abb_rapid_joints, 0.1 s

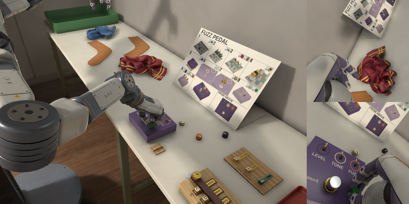R joints 91 93 -108 126 46 -55 64, 446 -420 69, 0 0 -100, 96 -27 0, 6, tips 16 37 124, 24 56 125, 6 59 125, -10 42 56, -22 42 51. L joints 88 45 -57 93 89 -84 2, 584 179 326, 0 -1 -100, -70 71 -1, 36, tips 15 -12 125, 14 -82 125, 6 -44 74, -10 -40 66, -22 -39 60. Torso joints 650. Base. Camera 73 -919 627, 49 64 -60, 80 -60 1
T_ROB_R: MoveAbsJ [90.5,92.6,-107.7,125.6,45.9,-55.1,64.4], vmax, fine, tool0;
T_ROB_R: g_MoveTo 5.8;
T_ROB_R: Set_thumb [15.6,36.9,124.1];
T_ROB_R: Set_index [23.8,56.3,125.3];
T_ROB_R: Set_middle [5.7,59.2,125.2];
T_ROB_R: Set_ring [-9.8,42.5,56.1];
T_ROB_R: Set_little [-22.0,41.9,51.3];
T_ROB_L: MoveAbsJ [87.9,45.0,-56.9,92.9,89.2,-84.3,2.1], vmax, fine, tool0;
T_ROB_L: g_MoveTo 36.3;
T_ROB_L: Set_thumb [15.3,-11.5,124.5];
T_ROB_L: Set_index [14.5,-82.0,125.4];
T_ROB_L: Set_middle [6.3,-43.6,74.2];
T_ROB_L: Set_ring [-9.8,-40.2,66.2];
T_ROB_L: Set_little [-21.6,-38.9,59.6];
Set_torso [649.9];
Set_base [0.0,0.0,0.0];

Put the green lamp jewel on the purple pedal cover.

T_ROB_R: MoveAbsJ [90.1,92.1,-108.0,125.4,45.2,-54.9,65.2], vmax, fine, tool0;
T_ROB_R: g_MoveTo 0.0;
T_ROB_R: Set_thumb [16.4,58.7,115.2];
T_ROB_R: Set_index [21.3,46.9,121.3];
T_ROB_R: Set_middle [5.3,46.3,119.2];
T_ROB_R: Set_ring [-9.9,42.6,55.8];
T_ROB_R: Set_little [-21.7,41.9,51.2];
T_ROB_L: g_MoveTo 36.1;
T_ROB_L: Set_thumb [15.3,-11.3,124.5];
T_ROB_L: Set_middle [5.6,-43.6,73.7];
T_ROB_L: Set_ring [-9.6,-40.2,66.6];
T_ROB_L: Set_little [-21.3,-38.9,60.3];
Set_base [0.0,0.1,0.0];
